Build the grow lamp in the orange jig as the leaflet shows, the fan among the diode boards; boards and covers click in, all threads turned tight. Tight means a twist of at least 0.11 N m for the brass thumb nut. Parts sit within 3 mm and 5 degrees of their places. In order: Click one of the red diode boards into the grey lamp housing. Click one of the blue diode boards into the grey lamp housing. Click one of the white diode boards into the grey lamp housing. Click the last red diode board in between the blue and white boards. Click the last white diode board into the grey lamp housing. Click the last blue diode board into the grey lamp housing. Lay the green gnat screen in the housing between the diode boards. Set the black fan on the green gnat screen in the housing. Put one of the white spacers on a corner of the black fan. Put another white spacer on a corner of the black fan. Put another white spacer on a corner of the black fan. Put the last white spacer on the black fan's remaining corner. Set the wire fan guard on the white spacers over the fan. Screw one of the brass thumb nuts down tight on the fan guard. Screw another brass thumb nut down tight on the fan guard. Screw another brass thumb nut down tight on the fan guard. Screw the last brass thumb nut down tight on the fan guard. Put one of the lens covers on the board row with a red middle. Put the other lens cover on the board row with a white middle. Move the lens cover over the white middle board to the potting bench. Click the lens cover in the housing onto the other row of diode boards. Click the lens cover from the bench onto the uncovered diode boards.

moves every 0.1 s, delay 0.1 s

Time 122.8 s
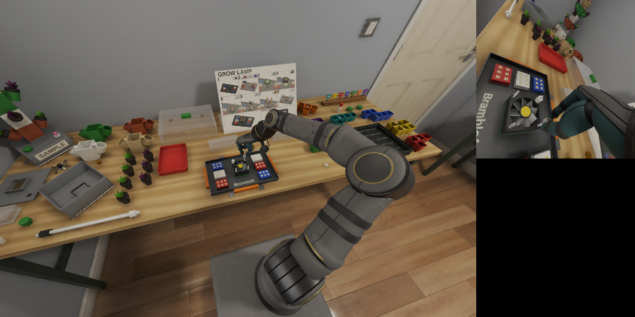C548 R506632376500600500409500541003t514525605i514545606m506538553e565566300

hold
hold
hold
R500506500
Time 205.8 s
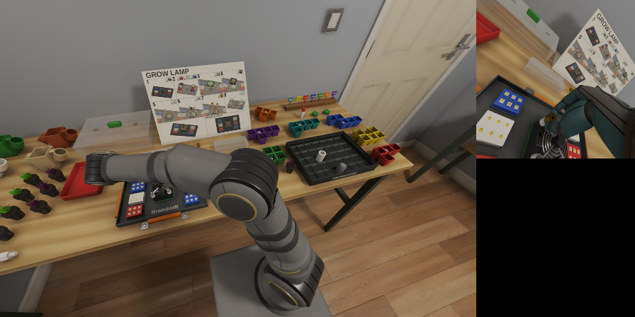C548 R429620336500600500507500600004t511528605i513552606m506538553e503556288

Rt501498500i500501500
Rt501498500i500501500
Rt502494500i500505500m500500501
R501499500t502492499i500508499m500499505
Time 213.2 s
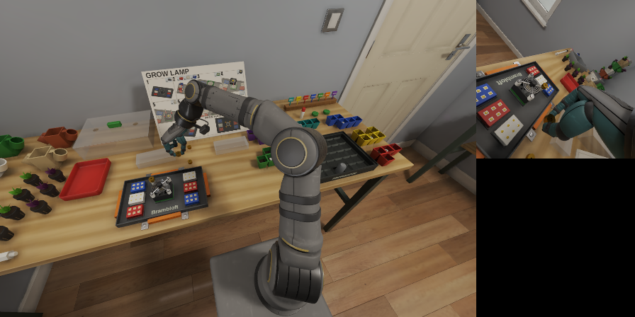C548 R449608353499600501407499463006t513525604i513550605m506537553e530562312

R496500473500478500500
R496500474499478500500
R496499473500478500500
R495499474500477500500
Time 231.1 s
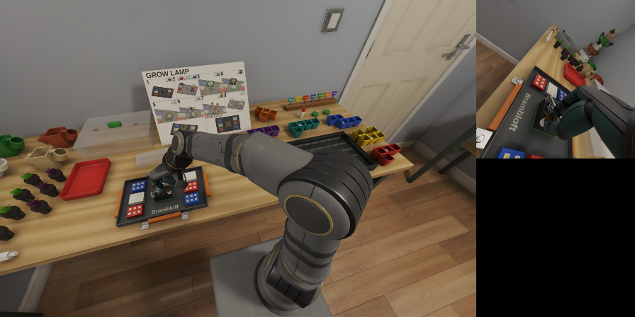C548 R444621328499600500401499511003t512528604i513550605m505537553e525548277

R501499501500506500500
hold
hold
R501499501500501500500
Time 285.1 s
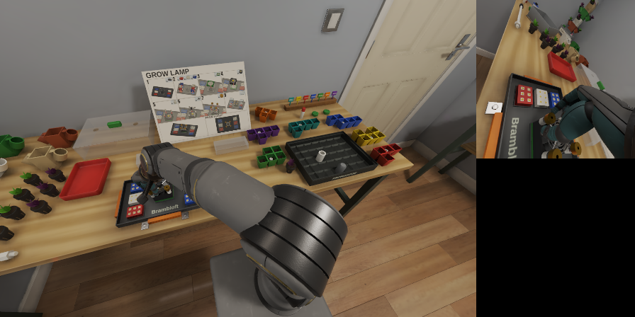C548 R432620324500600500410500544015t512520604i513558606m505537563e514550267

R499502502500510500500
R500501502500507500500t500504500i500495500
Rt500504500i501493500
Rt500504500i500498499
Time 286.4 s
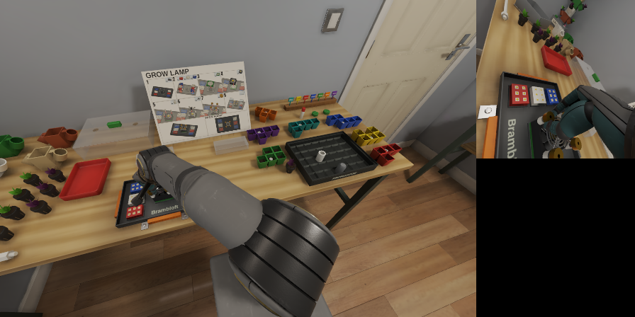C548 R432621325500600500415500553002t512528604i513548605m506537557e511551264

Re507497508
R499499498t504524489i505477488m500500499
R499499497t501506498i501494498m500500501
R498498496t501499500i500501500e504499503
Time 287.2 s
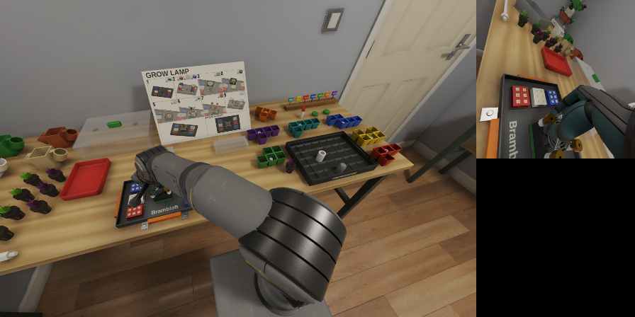C548 R431620324500600499417500555008t511524604i513552605m506537557e514550266

R500498500500516500500t502494500i500508500m500500502
R500498500500517500500t502495500i500507500
R501499501500517500500t501499500i500503500m500500502
R501500501500516500500m500500502
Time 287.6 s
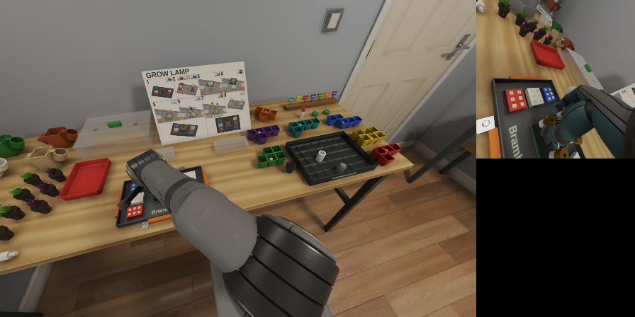C548 R431620324500600499430500571017t513519604i513560605m506537559e509553258

Rt500501500i500499500m500499503
hold
R501499501500501500500m500500502
hold
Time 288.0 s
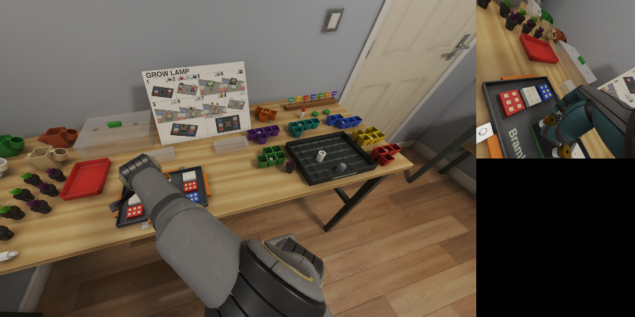C548 R431620324500600500437500577015t513520604i513559605m506536562e506555254

hold
R501501501t500503500i500496500
R502502501501501500500t500504500i500495500
R502502501i500495500
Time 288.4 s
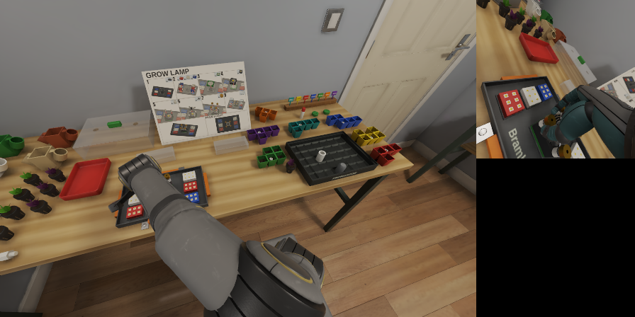C548 R431620324500600500437500578012t513522604i513556605m506537562e506555254

R502501501t500503500i500495500
Rt499503500i500495500
Rt499503500i500495500
Rt500503501i500499500
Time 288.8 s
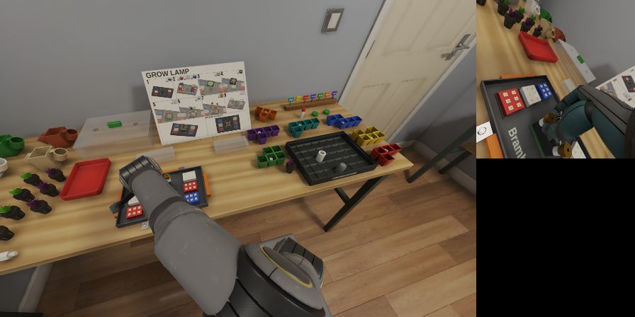C548 R432620324500600501437499578007t513525604i513552606m506537562e506555253

Rt500499500i500497499
Rt501513496i503484494m500500499
Rt503527488i506471485m500500497
Rt505536480i508464476
Ri508465477m500500497e502498503
Ri508465477m500500497e507494511
Re512490519
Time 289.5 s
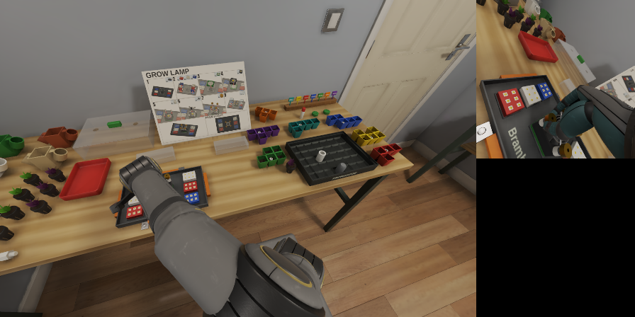C548 R432620324500600501438499578003t513528604i513550605m506537559e507554255

Rm500500497e515489523
Re515490525
Re514492525
Rm500500498e513494524
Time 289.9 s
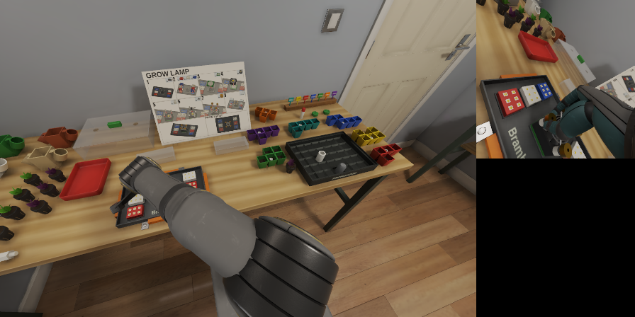C548 R432621324500600501438499578003t513528604i513550605m506537556e512551263

R501499501499503500500e508497516
R501499501499506500500e500500504
R501499500500509500500m500500498
R501499500500511500500
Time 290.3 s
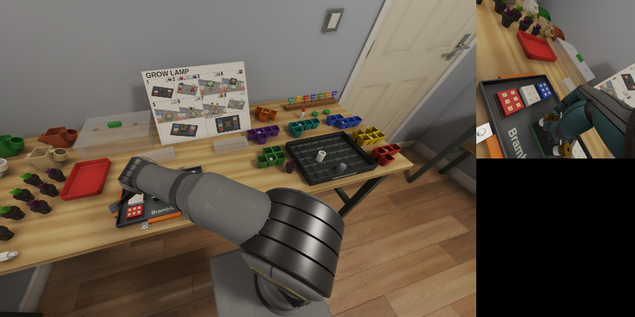C548 R432620324500600500441500581003t513527604i513550605m506537554e513550266

R501499500500513500500
R501500501500515500500
R501499501500516500500
R501499501500517500500e486507487
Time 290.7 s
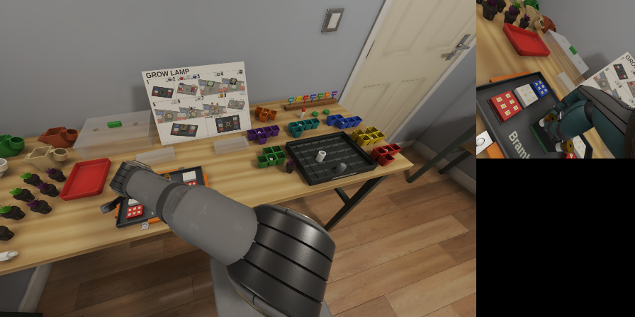C548 R432621324500600500453500588003t511528604i514550605m506537553e510551262

R501499501500517500500
R501499501500517500500
R501499501500517500500
R501499500500517500500t511534481i507466478m500501500
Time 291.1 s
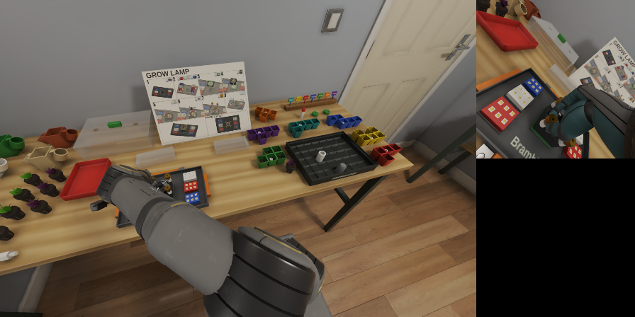C548 R432621324500600500476499597003t507528603i514549605m506537553e503555256

R501499500500517500500e487508497
R502499500500517500500t514534481
R502499500499517500500e488507501
R502499500499518500500
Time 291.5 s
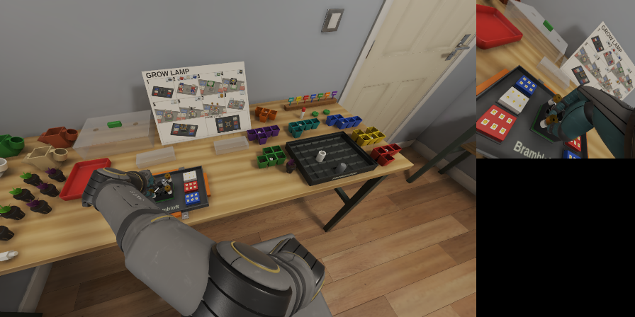C548 R432620324500600501497499600003t506528603i514549605m506538553e499558255

R501499500499514500500t515534480
Re493504501
hold
Rt516535480i507467479
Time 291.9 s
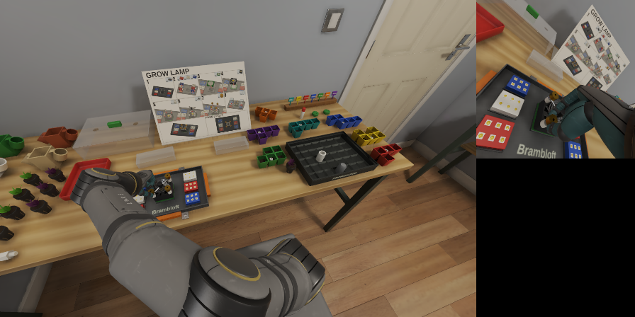C548 R432620325500600500512500599003t507528603i514549605m506538553e496560254

R501499500500500500500
hold
R501499500500503500500
R500499500500507500500
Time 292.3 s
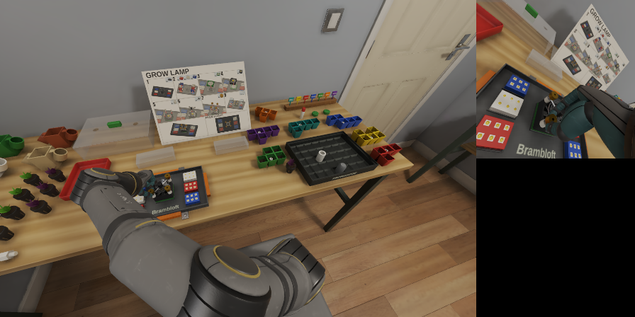C548 R432620325500600500513500599004t510527604i514549605m506538553e496560255

R500499500500510500500
R500500500500512500500
R500499500500514500500
R501499500499516500500
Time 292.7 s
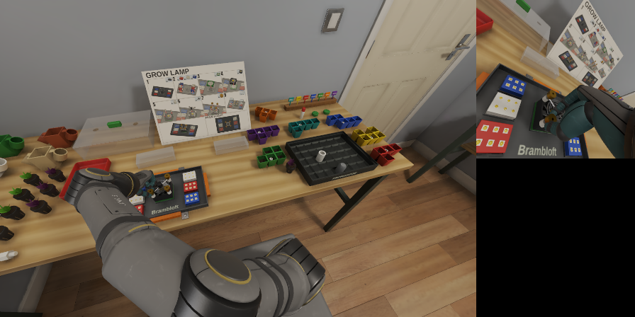C548 R432620324500600501523499597004t511527604i514549605m506538553e493562254

R501500500499516500500
R501500500500516500500
R501500500500517500500t512536479
R500499500500517500500
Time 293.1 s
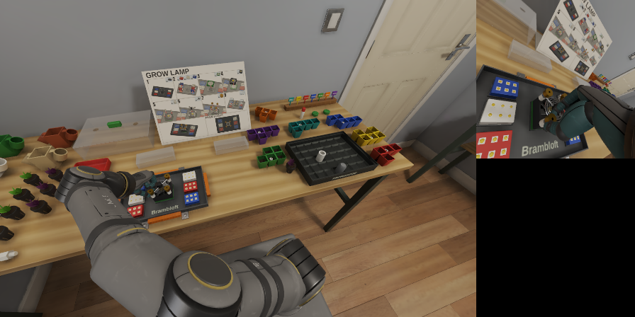C548 R432620324500600501544499590004t515527604i513549605m506538553e486568255

R499499501499517500500
R499500501500517500500e487510510
R499500501500513501500t505535480
R499500502500508501500
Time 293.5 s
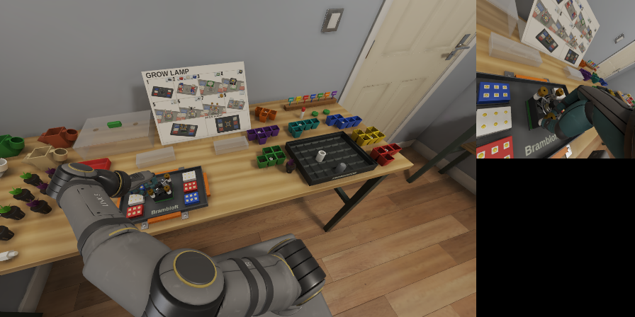C548 R432621324501600500562499578004t518528604i513549605m506538553e482571257

R499499502
hold
Rt503534480
hold
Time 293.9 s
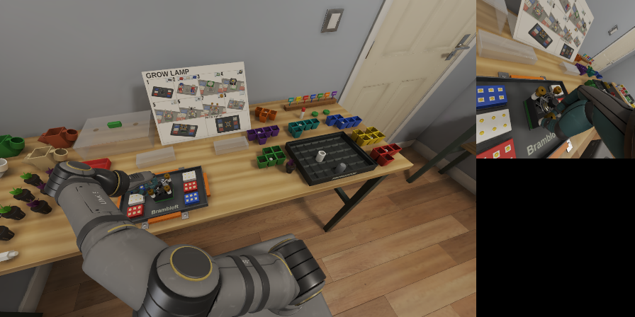C548 R432621324500600500566500575003t519528604i513549605m506538553e481572258

R499499501500502500500
R499499501500506500500
R499499502500510500500
R499499502500512501500t502533481
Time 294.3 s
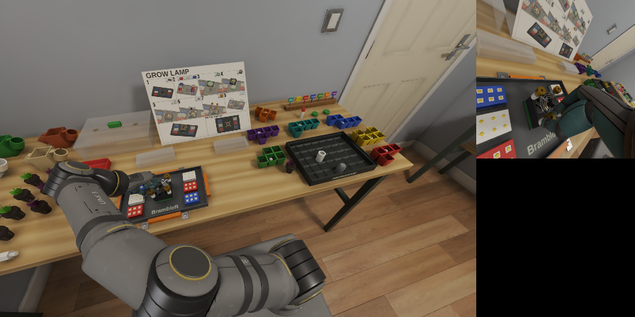C548 R432621324501600500568499573003t518528604i513550605m506538553e481573258

R499499501500514501500
R500499501500515501500
R500500501500517500500
R500500501500518500500
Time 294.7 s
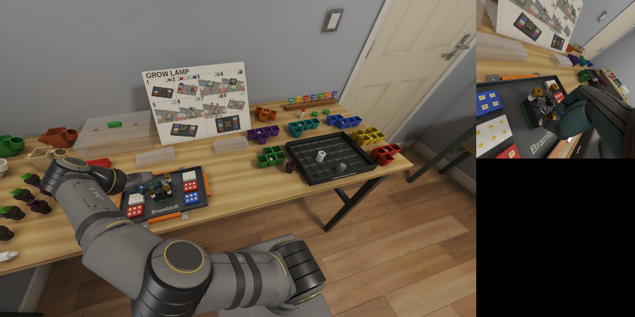C548 R432621324500600501581500559004t516528604i513550605m506538553e477577263

R500499501499515500500
hold
hold
hold
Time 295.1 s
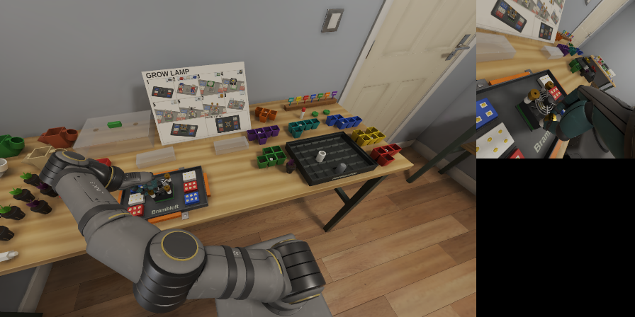C548 R432621324501600500589499546004t513528604i513550605m506538553e474580266

Rt504525489i505473487
R501498500t501508498i501492498
Rt500499500i500501500
R501497500t500499500i499501500
Rt501498499i500501499
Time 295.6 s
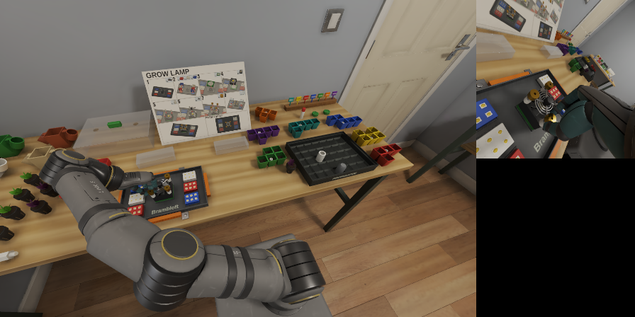C548 R432620324501600500589500545007t513526604i513552606m506538553e475579266

Rt501498499i500501499
Rt501494500i500505499m500500502
Rt500494501i500507500m500499503
Rt499496501m500498506
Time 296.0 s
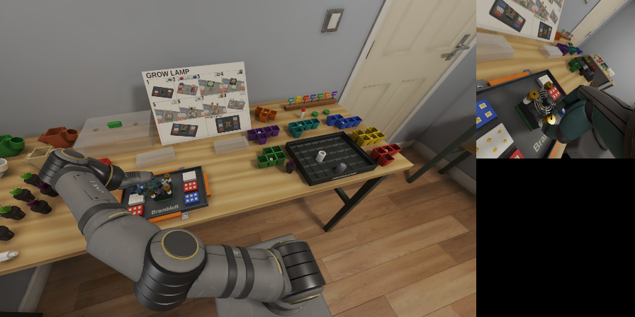C548 R432620324500600500589500545013t514521604i513556605m506538554e475579266

R501498501t499497501i500504500m499499506
R502486501m499499506
R504473503500498501500
R514468508500493501500m500500502
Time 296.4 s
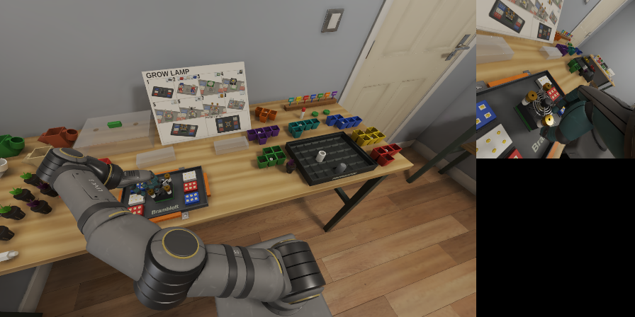C548 R432616324500600500589500546018t513518605i513560605m505536561e475578267

R525472514500486500500e522472488
R534483518500481500500
R538492520501479500500
R539498520501479500500
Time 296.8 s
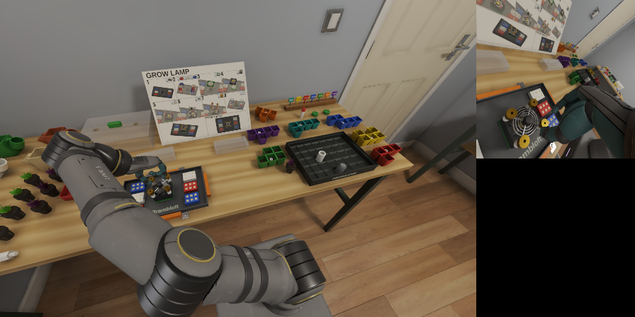C548 R443608330499600500577501563018t513518605i513561605m505536562e485567262

R539500520501478500500
R538500520500478499500
R538500521500478499500e545473502
R538499521500479500500
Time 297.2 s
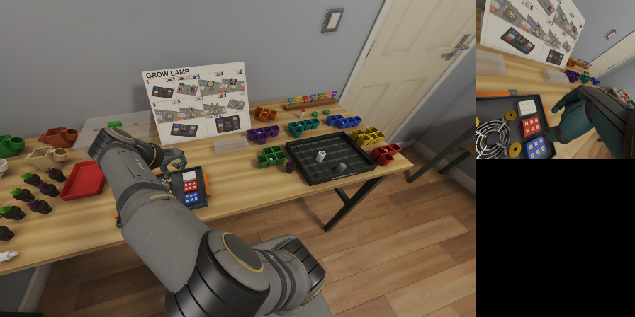C548 R455608336500600500560500580018t513518605i513561605m505536562e495559258

R538500522500479500500
R537501525500479500500
R536503528500478500500
R535503533500478500500
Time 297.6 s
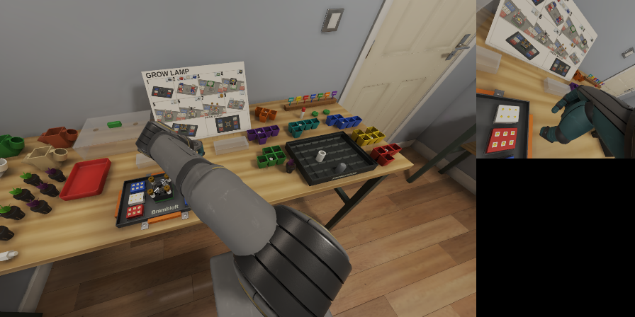C548 R470608346499600500532500595018t513518605i513561605m505536562e516550262

R534503537501479500500
R532502544501479500500
R531503549501479500500
R528504554500479500500
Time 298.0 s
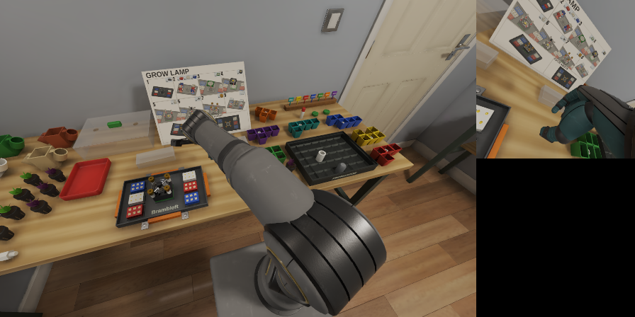C548 R481610361499600500505500600018t513518605i513561605m505536562e522548268

R525505557500481500500
R522506559501482500500
R518506558501484500500
R514505550501486500500
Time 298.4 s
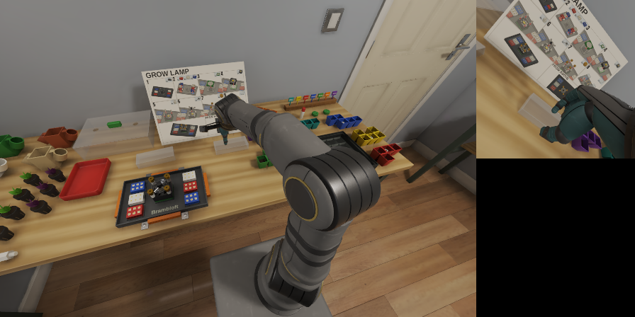C548 R489612382499600500482500598018t513518605i513561605m505536562e531550288

R510504540501490500500
R506502524501494500500
hold
hold
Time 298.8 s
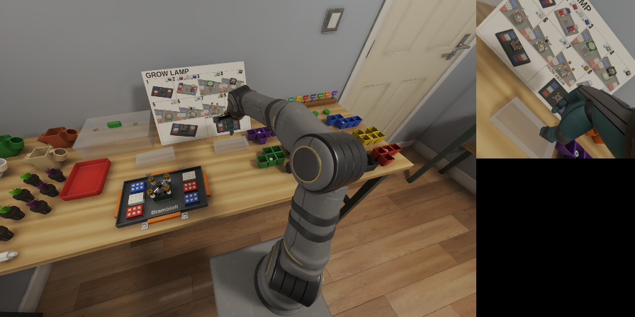C548 R492613392500600500473500596018t513518605i513561605m505536562e535553297

hold
hold
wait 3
R499499500
hold
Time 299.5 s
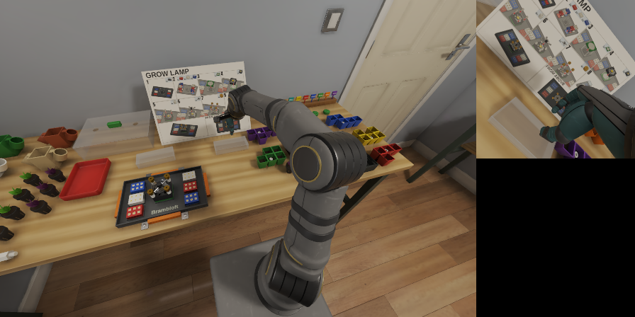C548 R492613392500600500473500596018t513518605i513561605m505536562e535554298

hold
R501500500
hold
Rt500499500i500501500m500500501
Rt500493501i500508502m500500510
Rt500483501i502517502m499512530
Rt500476499i503524499m498531540
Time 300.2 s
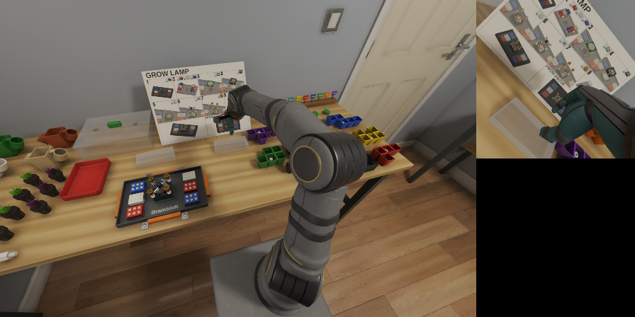C548 R492613392500600500473500596023t513515605i513565606m505536567e535554298

Rt500477498i505521497m498550533
Rm499540516
Rm500528503
Rm500512499
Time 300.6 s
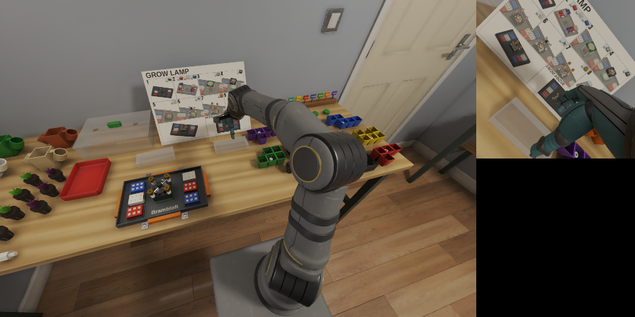C548 R492613392500600500473500596078t513492604i517588605m503577606e535554298

hold
hold
R500514500
R501528499e503503507
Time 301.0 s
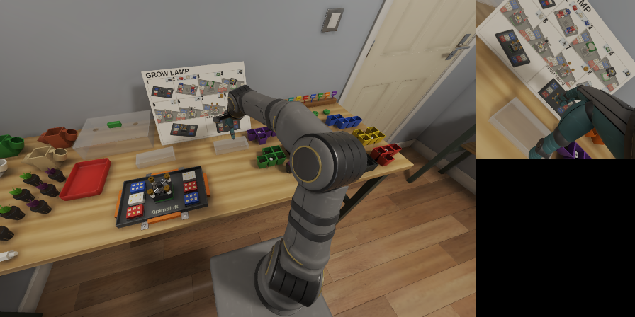C548 R492613392500600500473500596081t513490603i518589604m503589605e535554298

R501539499
R501540499
R500533499
R500523500
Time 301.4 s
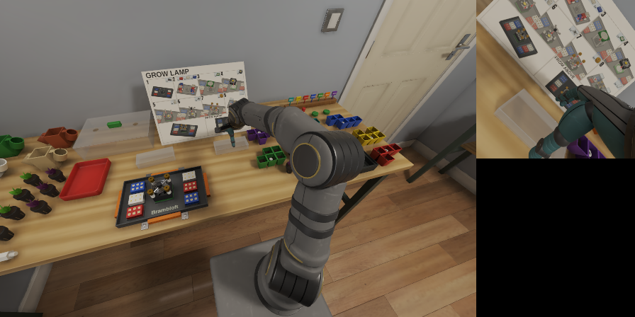C548 R492627392500600500473500596081t513490603i518589604m503589605e535555301

R501512500
R501505500
hold
hold
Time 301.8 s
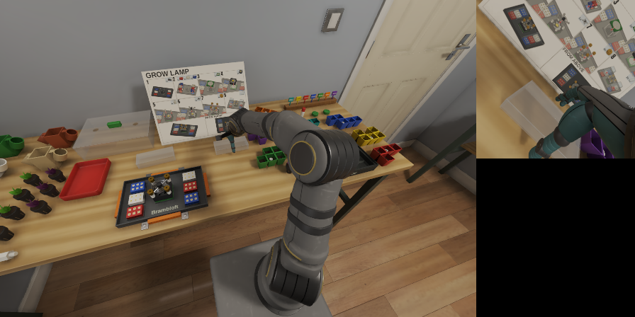C548 R492631392500600500473500596081t513490603i518589604m503589605e535556302

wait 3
R501501501499501499500t500509501i500492501m500494500
Rt500515501i500487501m500488500
Rt500515501i500486501m500487501
Rt500512500i500488500m500487500
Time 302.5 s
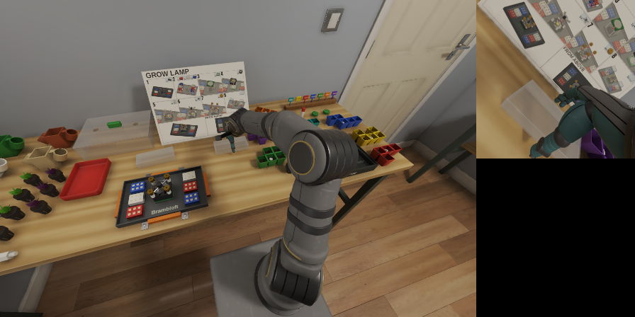C548 R492631392501600499473501596068t513500605i518580605m503581605e535556302

Rt500512500i500488500m500488500
Rt500513500i500488500m500488500
Rt500504500i500499500m501500500
Rt501512500i500497500m501500500
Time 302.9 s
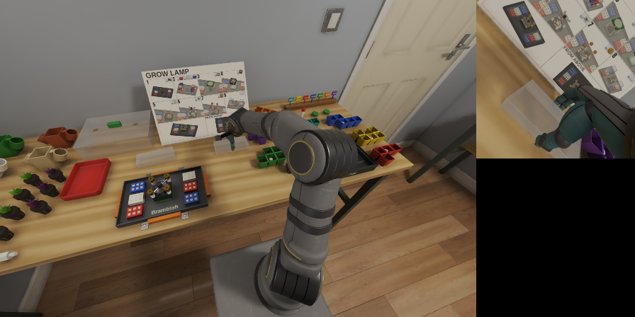C548 R492631392501600499474501596054t513505605i518571606m503572605e535556302

Rt501519498i499493499m500498499
R500497501t501520498i499490499m500495499
R500484500t501518498i499489499m500494499
R500468500i500488500m500493499
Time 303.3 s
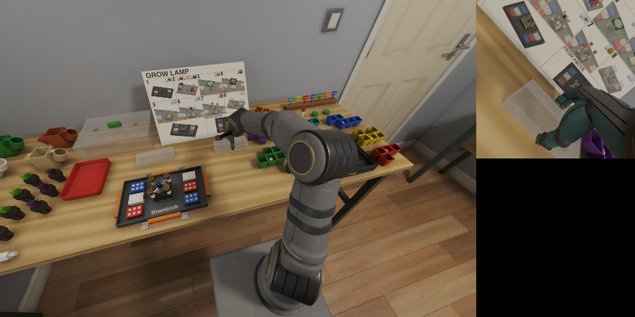C548 R492631392501600499474501596053t513508605i518573605m503574605e535556302

R499452498500498500500
R497444495500495500500
R492447487500489500500
R488457480500483500500
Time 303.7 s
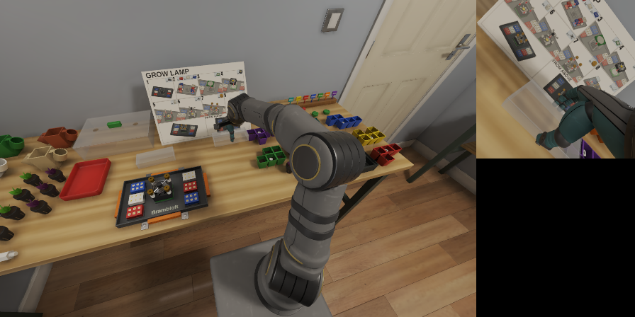C548 R491614391500600500470500595053t513508605i518573605m503574605e535553296

R484475475500479500500e505495484
R483489473500478500500e506496487
R483497473499477500500e506497489
R483499473499477500500e505497491
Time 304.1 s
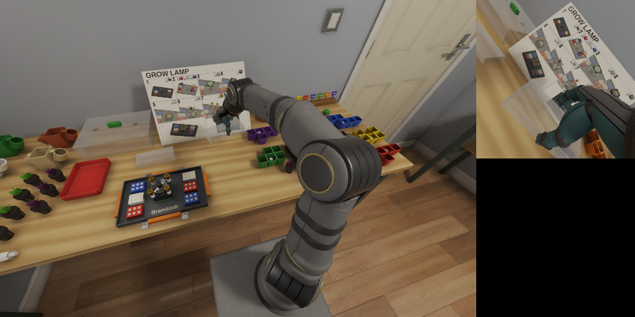C548 R486605382501600500447500585053t513508605i518573606m503574605e537551291

R483500473499477501500
R483500473500477501500
R483500473500477500500
R483500473500477500500
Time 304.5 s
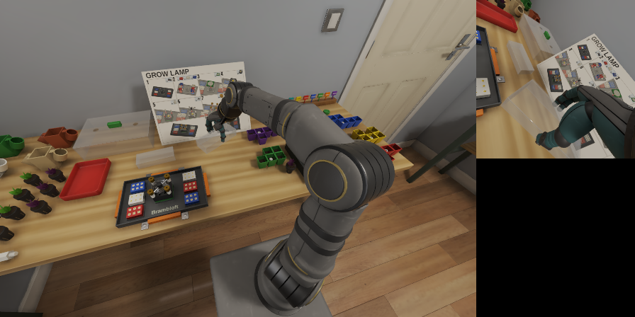C548 R479605372500600500424500566053t513508605i518573606m503574605e539550288

R483500473499477500500
R483500473499477500500
R483499473500477500500
R483500473500477500500
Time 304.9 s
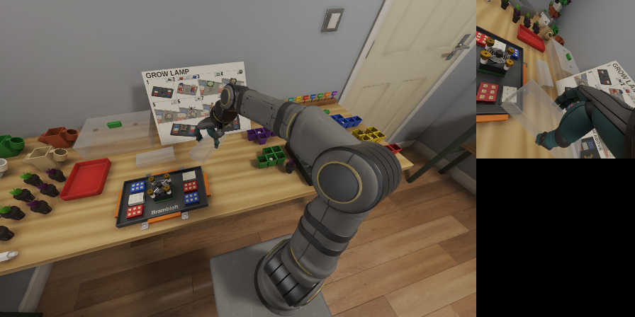C548 R473605361501600500409501541053t513508605i518573606m503574605e542551290

R483500473500478501500
R483500473499478500500
R483499473499477500500
R483500473499477500500
